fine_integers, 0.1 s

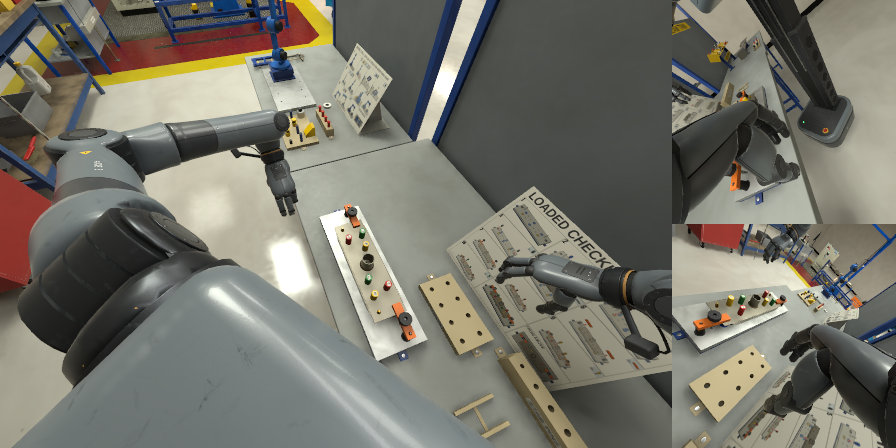R 464 -201 226, 0 0 -100, 32 95 0, 70, tips 17 3 124, 28 90 125, 6 90 124, -13 41 66. L 401 430 145, 0 0 -100, 50 87 0, 42, tips 17 -17 124, 26 -76 125, 6 -76 124, -13 -40 66. Base. Camera 109 39 733, 46 31 -83, 56 -83 0
46446,-20145,22620,-5060,-30983,11,7007,1661,348,12354,2751,8992,12461,560,9017,12436,-1314,4061,6636,40148,42959,14484,8119,30339,69,4226,1720,-1740,12390,2622,-7635,12469,560,-7599,12445,-1309,-4006,6647,0,0,0

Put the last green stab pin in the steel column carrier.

43965,-25785,24131,-8183,-30274,81,7031,1651,392,12347,2720,9013,12459,560,9043,12431,-1336,4068,6574,40097,42993,14403,8114,30333,90,4239,1757,-1681,12368,2597,-7666,12467,560,-7633,12399,-1329,-4048,6600,4,-10,3
